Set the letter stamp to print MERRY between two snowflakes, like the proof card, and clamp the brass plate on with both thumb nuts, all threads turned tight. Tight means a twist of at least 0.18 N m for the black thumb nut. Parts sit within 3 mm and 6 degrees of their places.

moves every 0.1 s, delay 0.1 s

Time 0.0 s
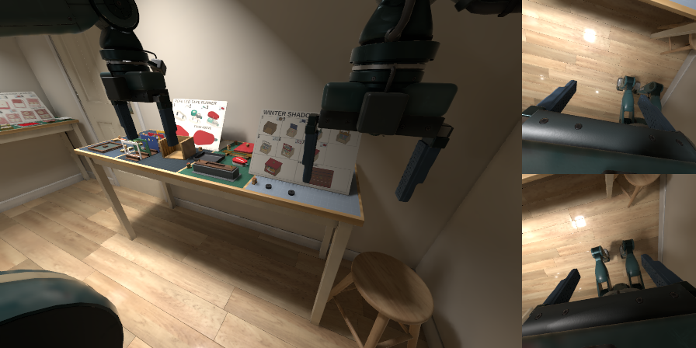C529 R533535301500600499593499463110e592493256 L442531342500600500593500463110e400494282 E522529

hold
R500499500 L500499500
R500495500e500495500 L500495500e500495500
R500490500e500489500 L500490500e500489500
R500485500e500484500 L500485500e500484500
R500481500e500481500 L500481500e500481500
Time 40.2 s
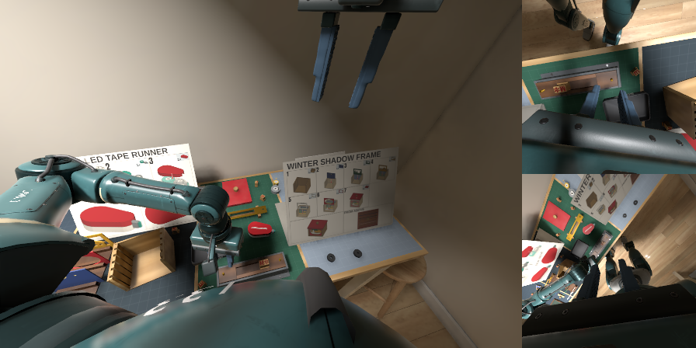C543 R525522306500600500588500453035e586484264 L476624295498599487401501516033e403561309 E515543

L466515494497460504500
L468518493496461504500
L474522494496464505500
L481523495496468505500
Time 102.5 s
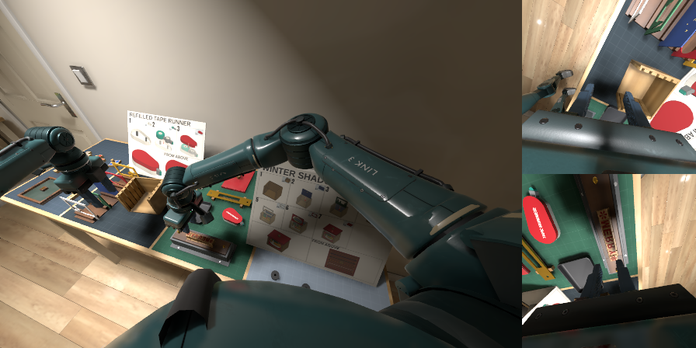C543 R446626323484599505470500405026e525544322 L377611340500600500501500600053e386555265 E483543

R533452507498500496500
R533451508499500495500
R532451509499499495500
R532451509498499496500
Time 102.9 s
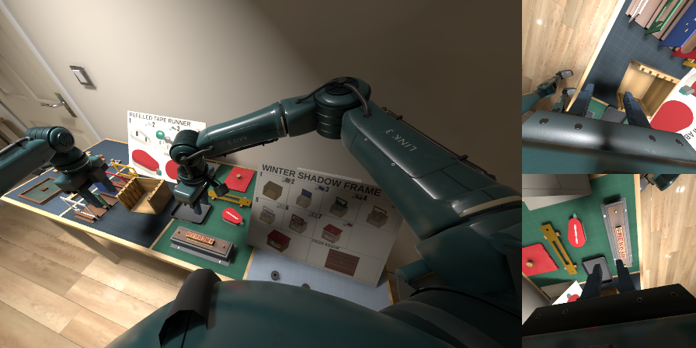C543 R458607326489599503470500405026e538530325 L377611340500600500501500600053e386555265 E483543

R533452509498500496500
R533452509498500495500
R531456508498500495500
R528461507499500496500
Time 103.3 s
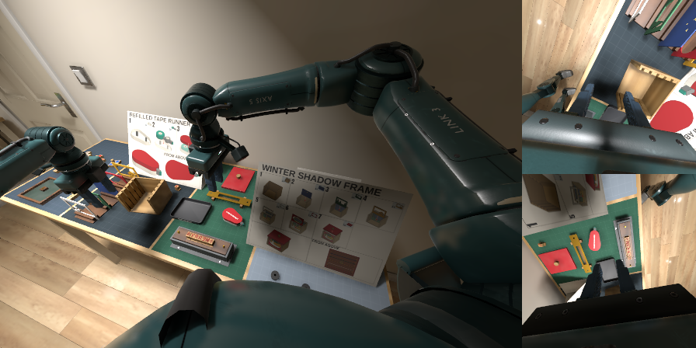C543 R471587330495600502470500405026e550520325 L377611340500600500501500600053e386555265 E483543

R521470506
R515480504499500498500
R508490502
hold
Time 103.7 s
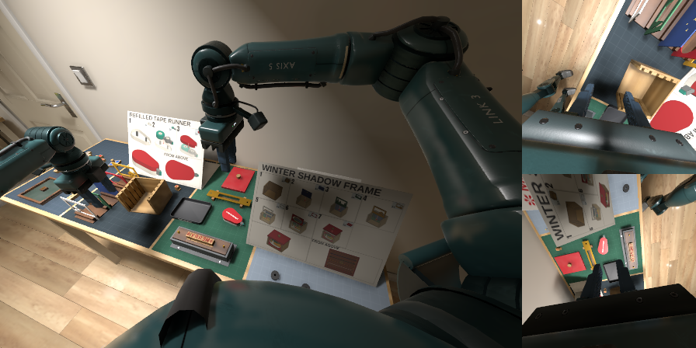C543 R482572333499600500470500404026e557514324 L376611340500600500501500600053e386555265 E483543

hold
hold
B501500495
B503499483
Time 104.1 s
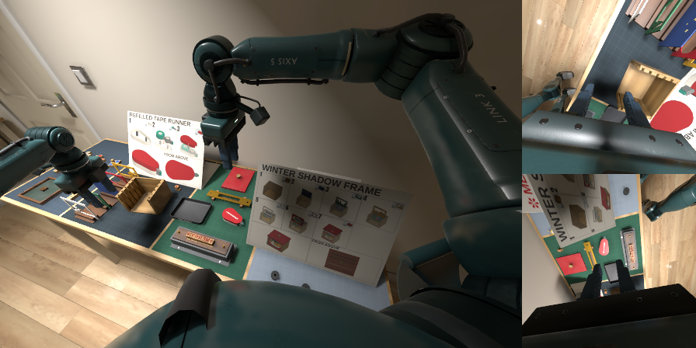C543 R483570333500600500470500405026e558514323 L377611340500600500501500600053e386555265 E483543

B505497465
B507495449
B509494439
B510494436
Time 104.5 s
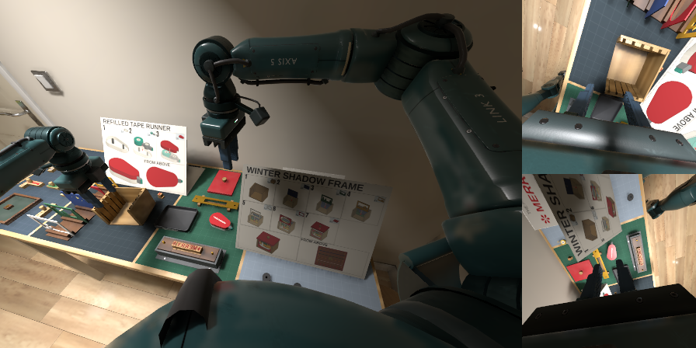C543 R483571333500600500470500405026e555514324 L377611340500600500501500600053e385555262 E483543

B509495440
B508496449
B506497464
B503498483
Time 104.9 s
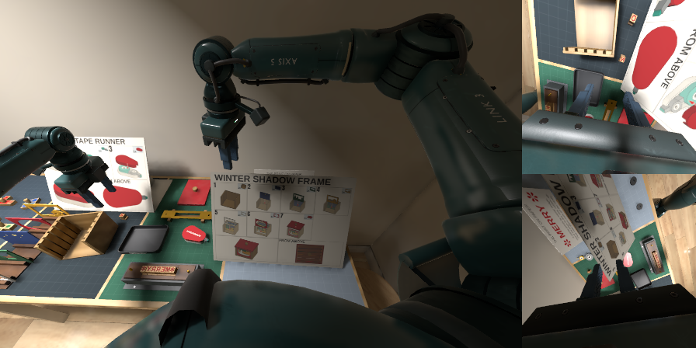C543 R483571333500600500470500405026e556514324 L377611340500600500501500600053e385555263 E483543

hold
hold
hold
hold
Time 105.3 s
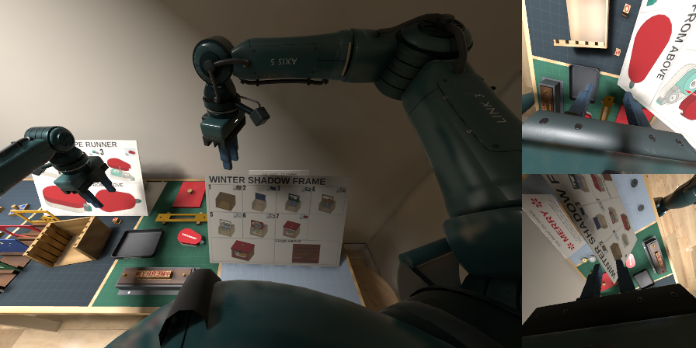C543 R483571333500600500470500404026e558514324 L377611340500600500501500600053e386555266 E483543

hold
hold
hold
L513505502
L527510503
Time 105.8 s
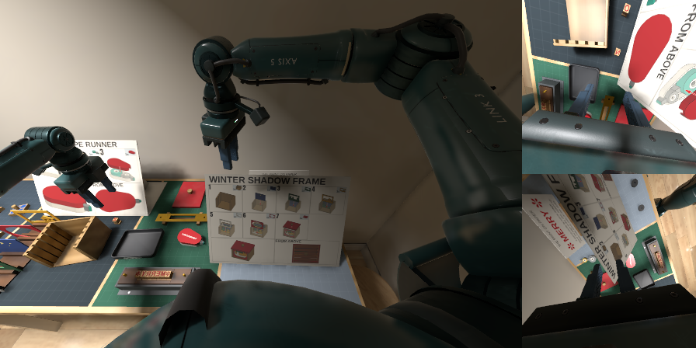C543 R483571333500600500470500405026e558514323 L377611340500600500501500600053e386555265 E483543

L541514505
L547517505
L551519506
L551520505
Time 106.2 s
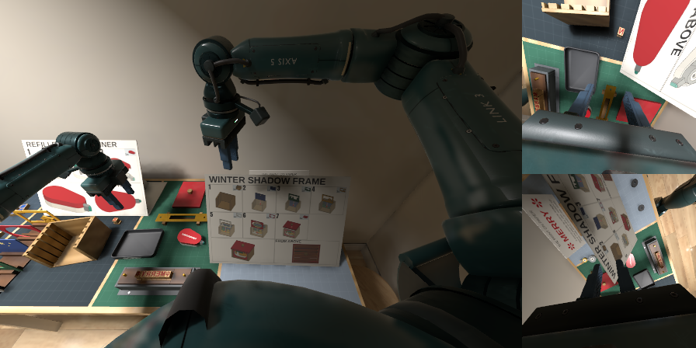C543 R483571333500600500470500405026e558514323 L392616341500600500501500600053e388559267 E483543

L551521506e515510511
L550522506
L545522506
L539522505
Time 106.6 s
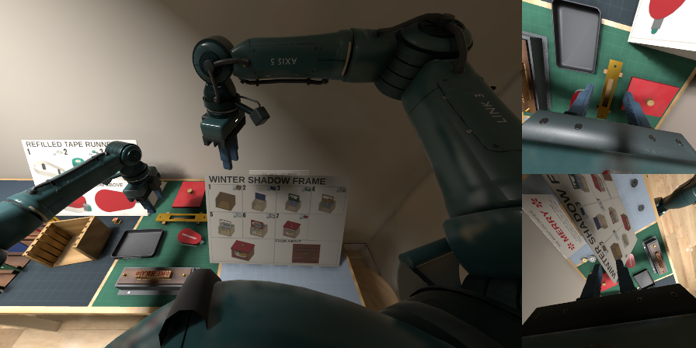C543 R483570333500600500470500405026e558514323 L413625344500600500501500600053e395564271 E483543

L525520502
L514517501501500500500
L505511501
hold
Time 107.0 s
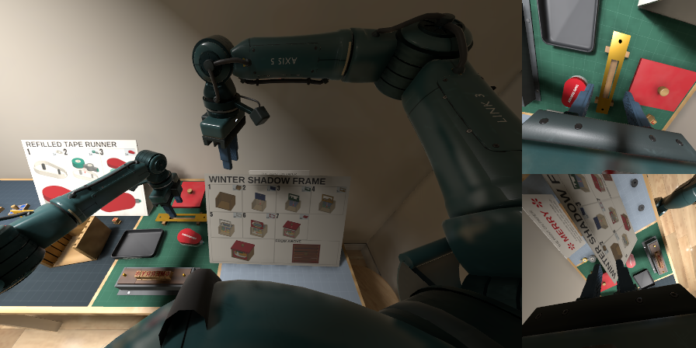C543 R483570333500600500470500405026e558514323 L425633345500600500500500600053e401568275 E483543

hold
hold
hold
L499505500
L499512501500501500500
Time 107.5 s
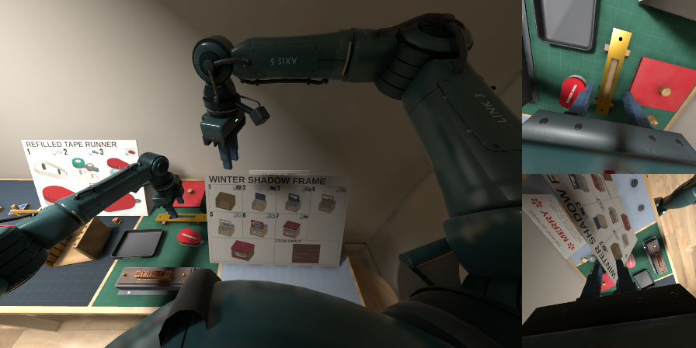C543 R483570333500600500470500405026e558514323 L425634345500600500501500600053e402569275 E483543

L500518501
L500521501
L500521500
L500519500
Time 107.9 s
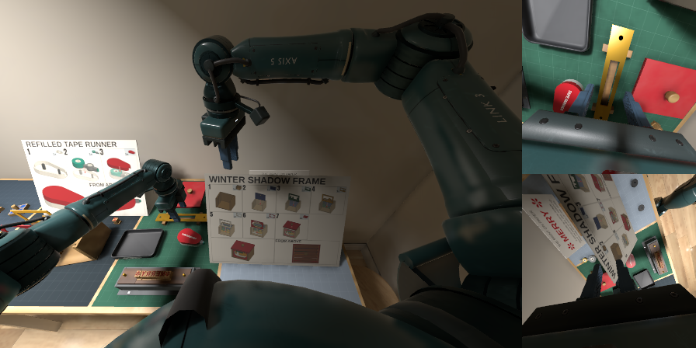C543 R483570333500600500470500405026e558514323 L425642346500600500501500600053e404572275 E483543

L500514500
L500509500
L500505500
hold
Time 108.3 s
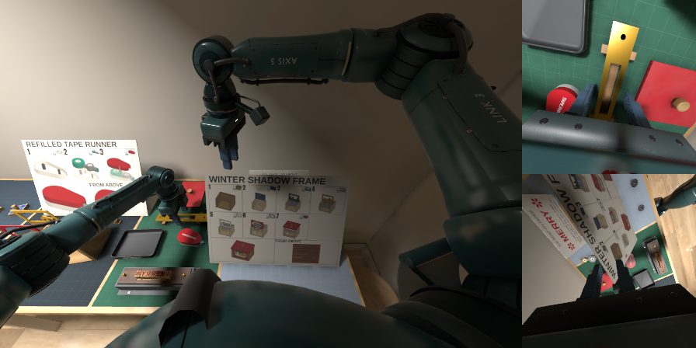C543 R483570333500600500470500405026e558514323 L425647346500600500501500600053e406574275 E483543

hold
L500500500500500500471
hold
hold
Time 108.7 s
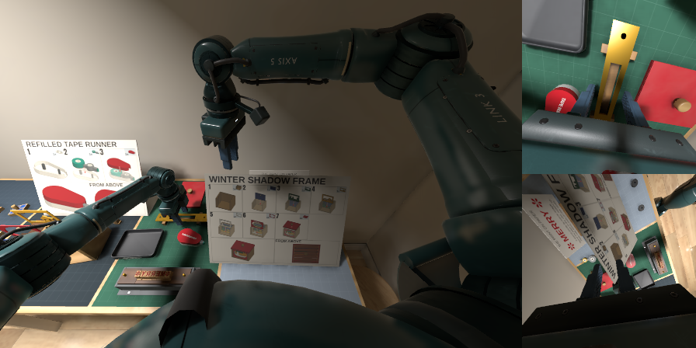C543 R483570333500600500470500405026e558514323 L425648346500600500501500600049e407574275 E483543

hold
hold
hold
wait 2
L500486500e494491500
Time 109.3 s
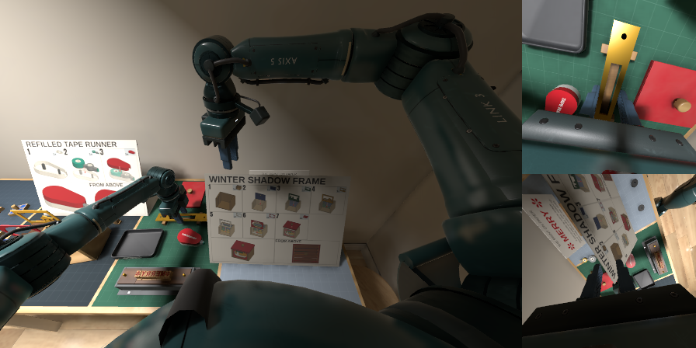C543 R483570333500600500470500405026e558514323 L425648346500600500501500600033e407574275 E483543

L500472498
L499465485501500500500
L500468469502500500500
L499475456503500500500
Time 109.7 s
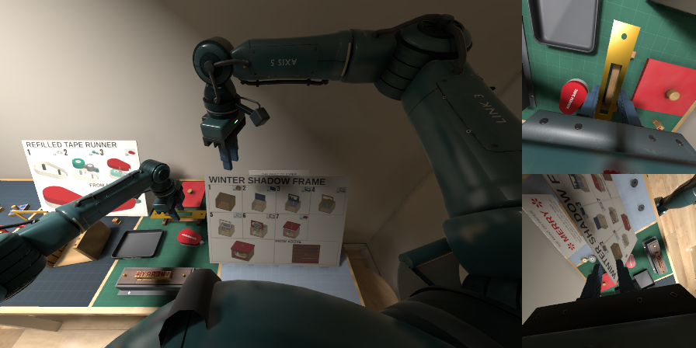C543 R483571333500600500470500405026e558514323 L425637341499600502501499600033e401571273 E483543

L500482449503500499500
L500488446503500499500e465494458
L499490446503500499500
L499495445502500500500
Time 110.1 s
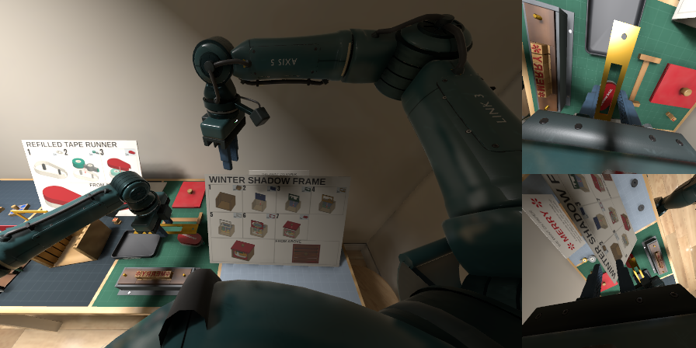C543 R483571333500600500470500405026e558514323 L425630323500600507502493600033e385569257 E483543

L500498445502500500500
L500501448503500500500
L500504456
L501509470501500499500
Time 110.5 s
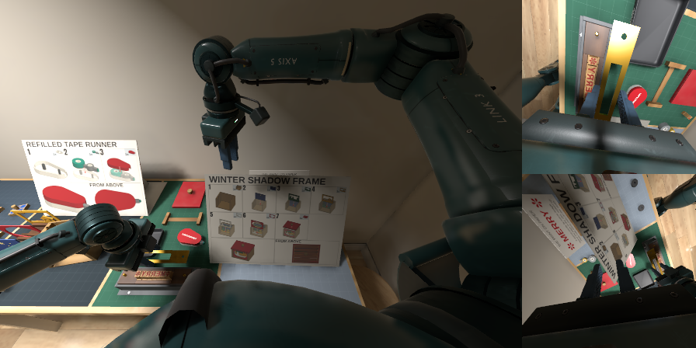C543 R483570333500600500470500405026e558514323 L424629301500599511502489599033e375566238 E483543

L501513484501500499500
L500509493
L500503498
hold
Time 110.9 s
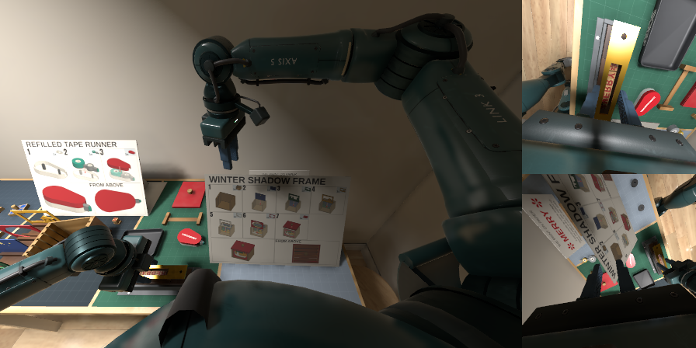C543 R483571333500600500470500405026e558514323 L425633292501599513501487599033e373566231 E483543

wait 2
L500503499500500499500
L501506499500500497500
L500506499
L500504500
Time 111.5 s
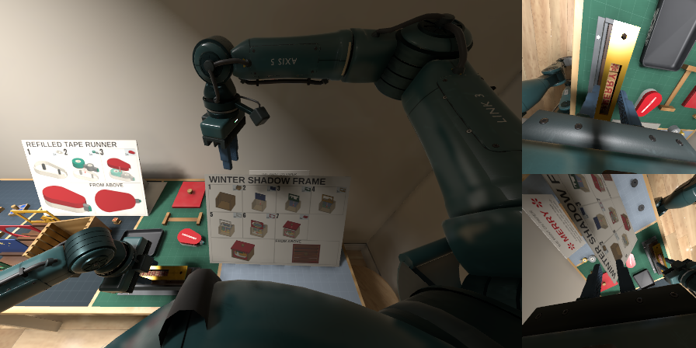C543 R483571333500600500470500405026e558514323 L425635292503599513501487599033e373566230 E483543

L500503500
L501503500
L501502500
L502501500
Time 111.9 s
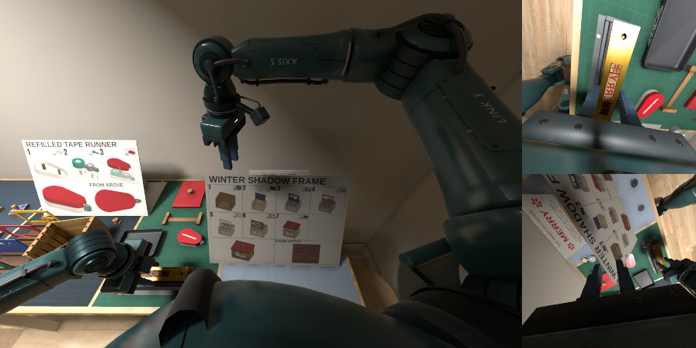C543 R483571333500600500470500405026e558514323 L425636292503599513501487599033e373567230 E483543

L501500500500500501500
L501501500500499502500
L500501500500499503500
L499501501e500498505
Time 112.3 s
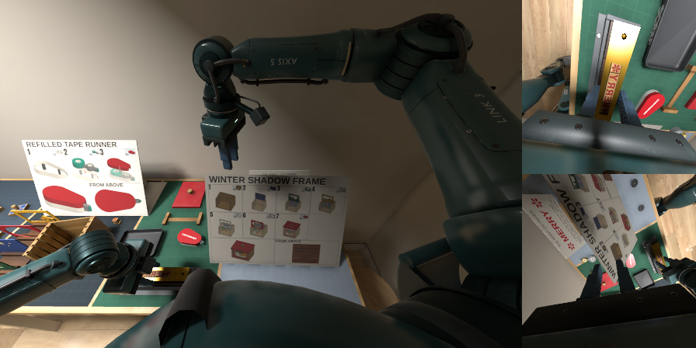C543 R483571333500600500470500405026e558514323 L425637292502599513501487599033e374568231 E483543

L499501501497500501500
L499501500493500500500
L500501499493501500500
L500501500494501500500
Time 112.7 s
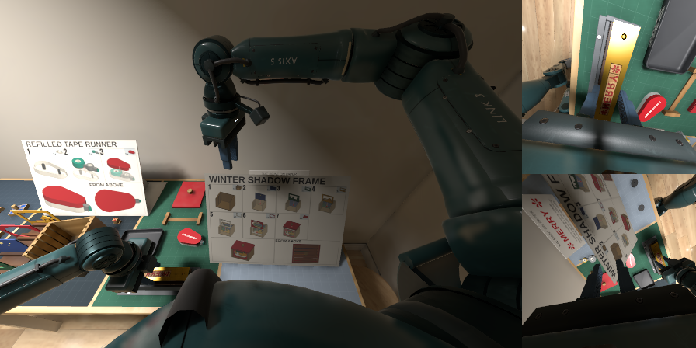C543 R483570333500600500470500405026e558514323 L425637292500600508500492600033e374567234 E483543

L499502500495500500500
L499502500496500500500
L500504500
L501506500
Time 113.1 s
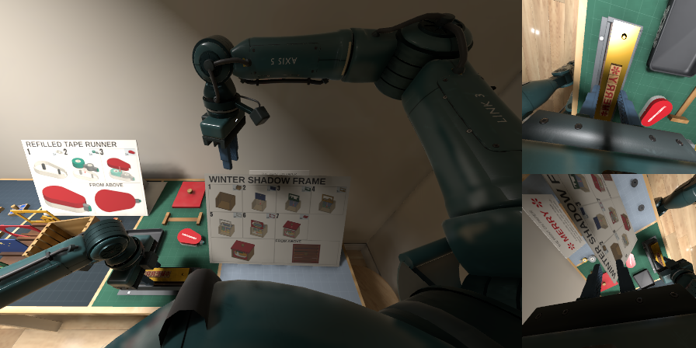C543 R483570333500600500470500405026e558514323 L425638292500600501501499600033e376568237 E483543

L501507499
L500506500
hold
hold
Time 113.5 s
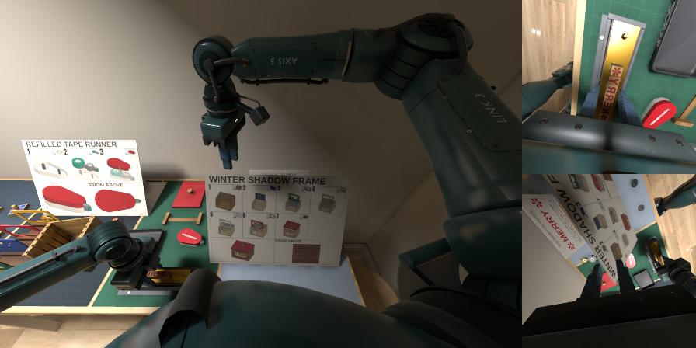C543 R483570333500600500470500405026e558514323 L425640292500600500501500600033e376569237 E483543

hold
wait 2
L500502500500500500511
hold
hold
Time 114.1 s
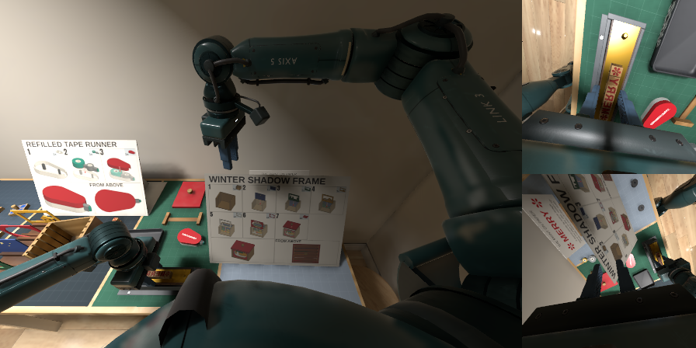C543 R483570333500600500470500405026e558514323 L425640292500600500501500600037e376569237 E483543

hold
hold
hold
L500485501
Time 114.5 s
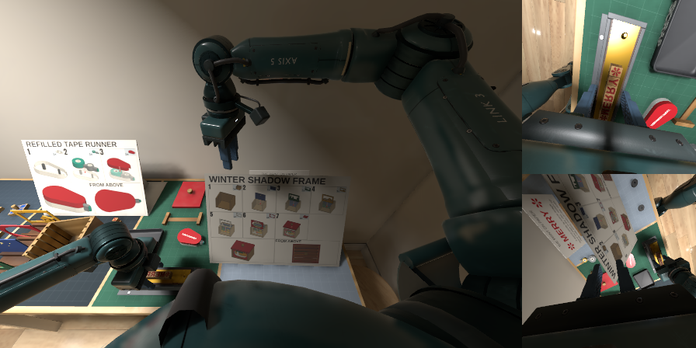C543 R483570333500600500470500405026e558514323 L425641292500600500501500600044e376570237 E483543

L504471500500502500500
L524470499500507500500
L545478497500512500500
L558487495500514500500e520512537
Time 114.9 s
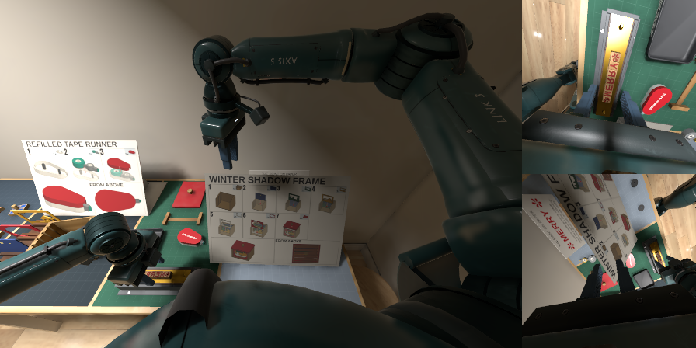C543 R483570333500600500470500405026e558514323 L429632292500600500506500600044e376568239 E483543

L560495494500514500500
L562499494500514500500
L562501494499515500500
L561502494500515500500
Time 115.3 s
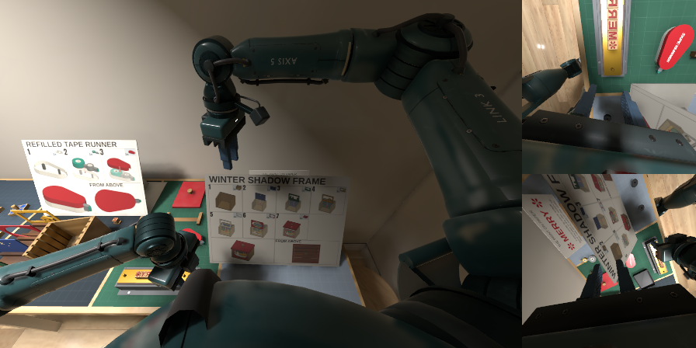C543 R483570333500600500470500405026e558514323 L457629289500600500529500596044e387575255 E483543

L561503494500514500500e546514536
L562505494500514499500e550511533
L561506496500514499500
L561507496500515500500
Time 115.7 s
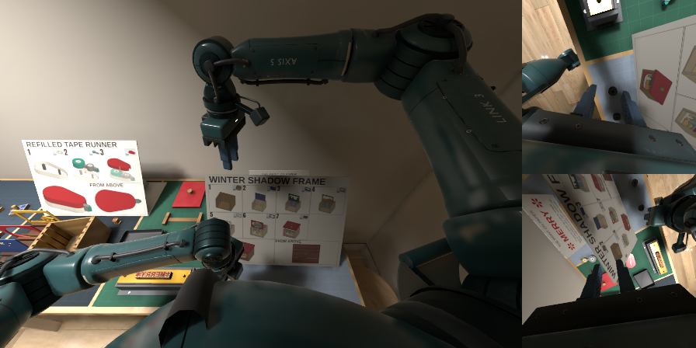C543 R483571333500600500470500405026e558514323 L483631286500600500548500587044e407581271 E483543

L560507497500515500500
L555508498500513499500
L548511498500512499500e545502510
L534513499501509499500
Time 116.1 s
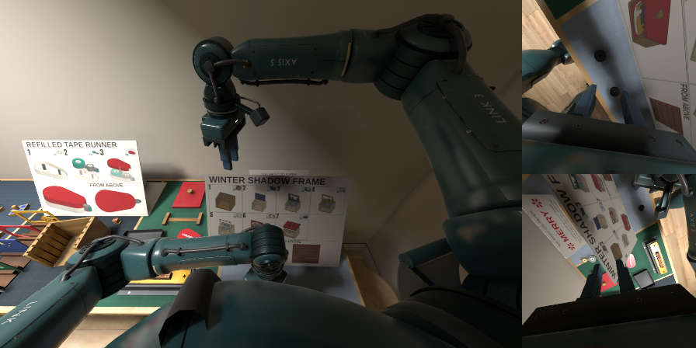C543 R483571333500600500470500405026e558514323 L507635285499600500565501576044e430585279 E483543

L519513499501506499500
L507509500
L502503500
hold
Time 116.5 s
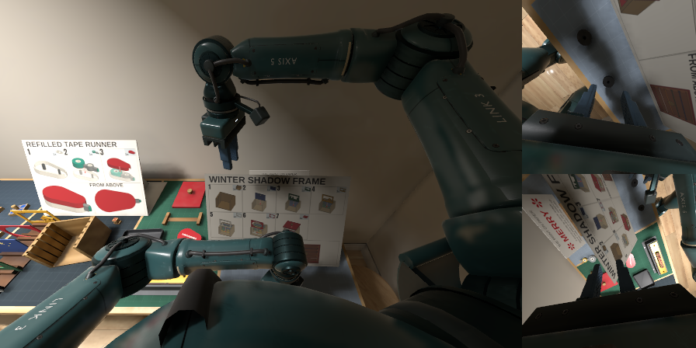C543 R483570333500600500470500405026e558514323 L514639285500600500571500571044e440586280 E483543

L500500500500500500500
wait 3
L499506500
L499512500
L498518500
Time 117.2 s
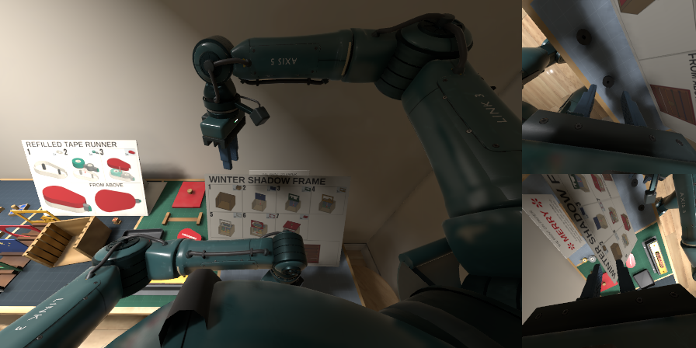C543 R483570333500600500470500405026e558514323 L514640285500600500571500571044e440586279 E483543

L499520500
L499520499
L500518500
L500515499
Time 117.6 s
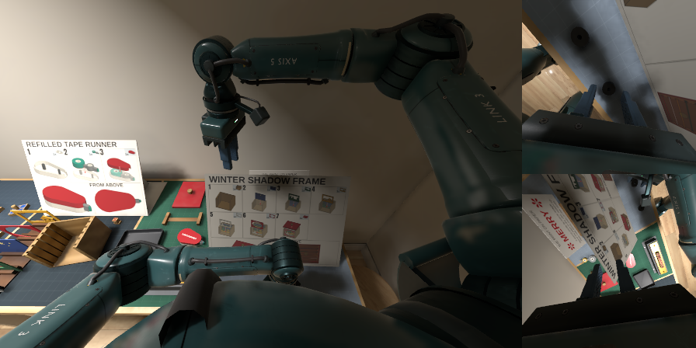C543 R483570333500600500470500405026e558514323 L514647285500600500571500571044e440589277 E483543

L500510500
hold
hold
hold
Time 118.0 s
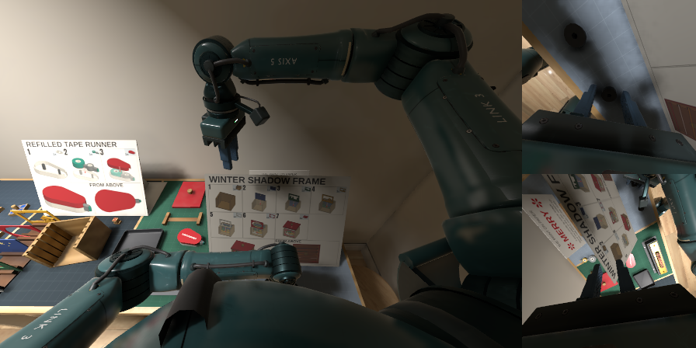C543 R483570333500600500470500405026e558514323 L514652285500600500571500571044e440590276 E483543

L500500500500500500473
hold
hold
hold
hold
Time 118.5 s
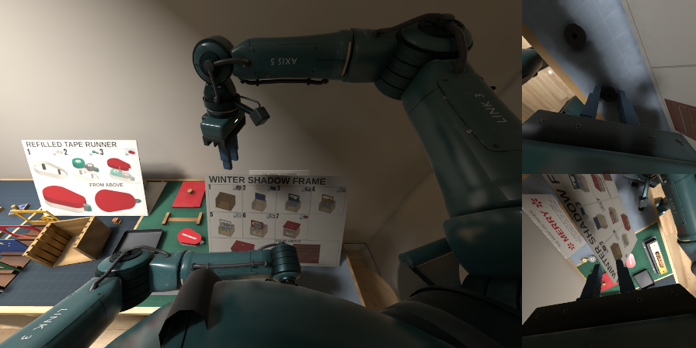C543 R483570333500600500470500405026e558514323 L514652285500600500571500571025e440590276 E483543

hold
hold
L500500500500500500490
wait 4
L500485500e499493506
L499470500500499500500e496488509
L490460502500495500500e488487509
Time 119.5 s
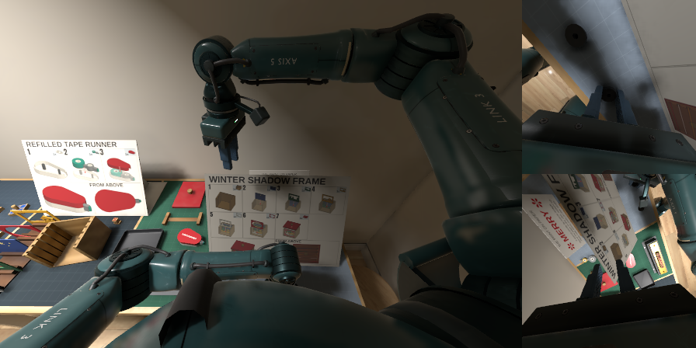C543 R483570333500600500470500405026e558514323 L514650285500600500571500571024e439589277 E483543

L477459503499489500500e477489505
L460468504499483500500e463492498
L448479506499478500500e452495490
L442486507500476501500e447496484
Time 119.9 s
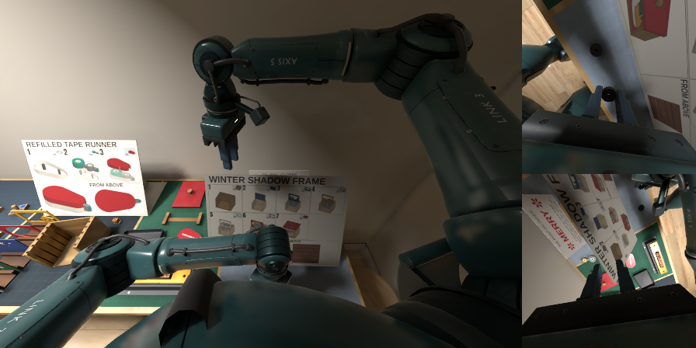C543 R483571333500600500470500405026e558514323 L505634286501600500560500580024e430585279 E483543

L440487507500476501500e448494480
L440489506500477501500e449492475
L440492505499477501500e450491471
L440496505499477500500e453490467
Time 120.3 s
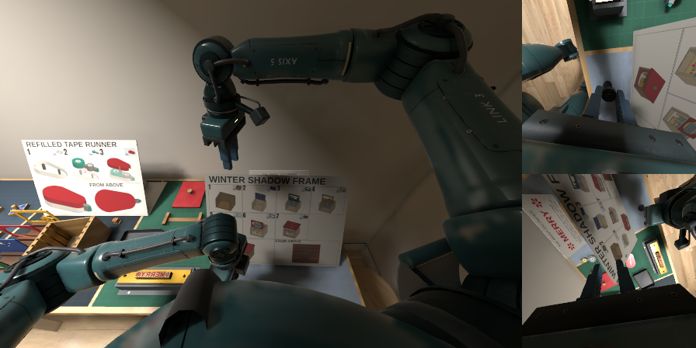C543 R483571333500600500470500405026e558514323 L480628289500600501529499596024e408582270 E483543

L441499505500477500500e457489464
L445503504500479501500e464489465
L452506503500481501500e472490468
L467511502500486500500
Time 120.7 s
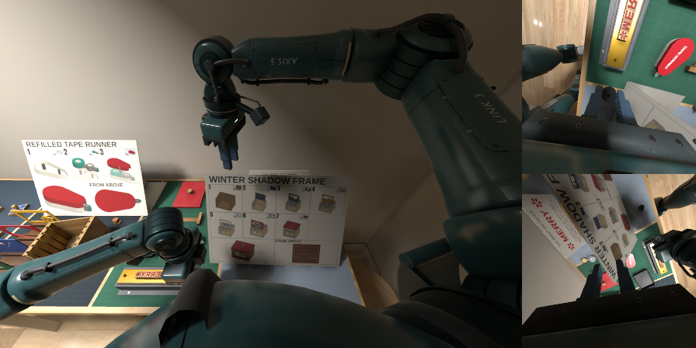C543 R483570333500600500470500405026e558514323 L455627291500600500496500600024e389578256 E483543

L482513501500490500500
L493510501
hold
hold
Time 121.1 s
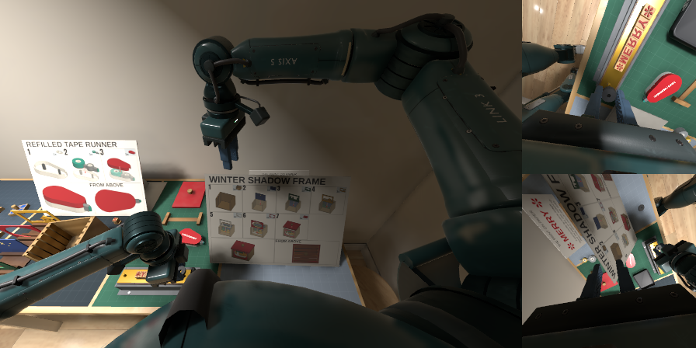C543 R483571333500600500470500405026e558514323 L446632291500600500481500598024e384577248 E483543

hold
hold
L501506500
L502512500
L501513500
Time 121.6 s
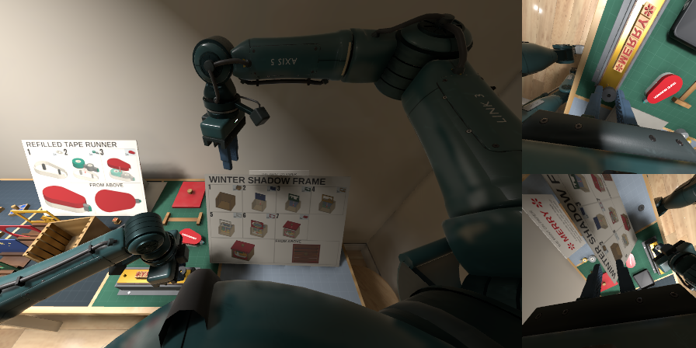C543 R483571333500600500470500405026e558514323 L446634292500600500481500598024e385577248 E483543

L500509500
L500506500
L500505500
L499503500
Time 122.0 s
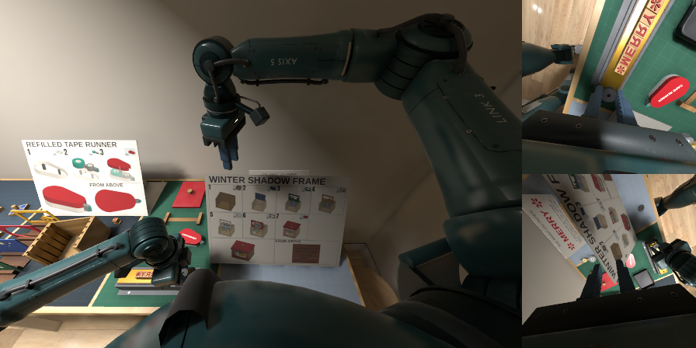C543 R483571333500600500470500405026e558514323 L446637292500600500481500598024e385579248 E483543

L498501500
L498501500
L499501499
L500500498
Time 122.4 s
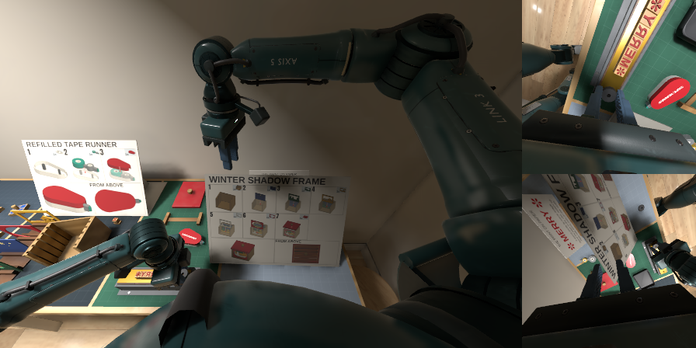C543 R483571333500600500470500405026e558514323 L446638291500600500481500598024e385579247 E483543

L501500499
L502501500
L501503501
L501503500
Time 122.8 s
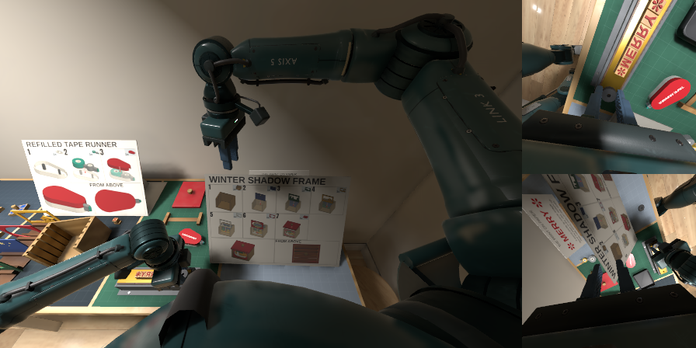C543 R483571333500600500470500405026e558514323 L446638291500600500481500598024e385579247 E483543

L500503500
hold
hold
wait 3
L500501500501523500500
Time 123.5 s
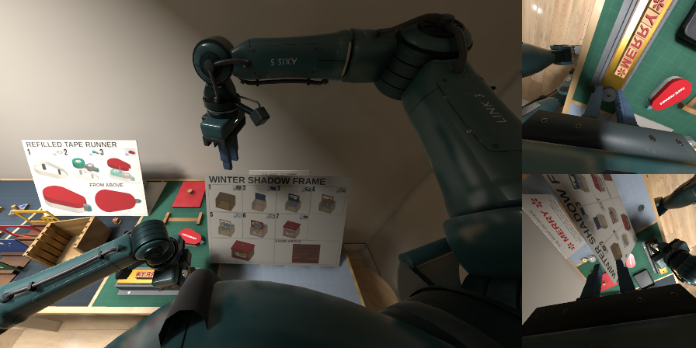C543 R483571333500600500470500405026e558514323 L446639291500600500481500598024e385580247 E483543

L500501500501546500500e496488506
L500501500500557500500
L500501500500558500500
L500501500500558500500
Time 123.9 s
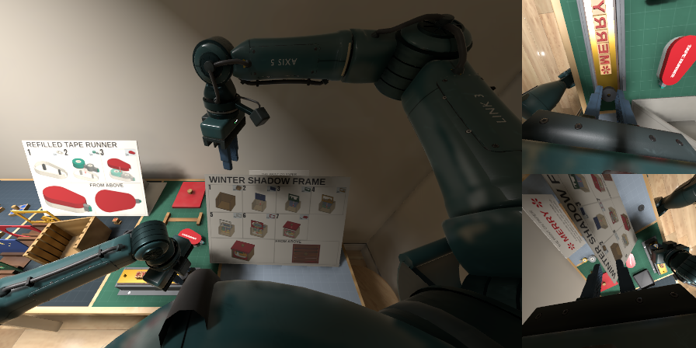C543 R483571333500600500470500405026e558514323 L446639291500600500543500590024e384576249 E483543

L500501500500558500500e497487508
L500501500500557500500
L500501500500557500500
L500501500500557500500e498487508
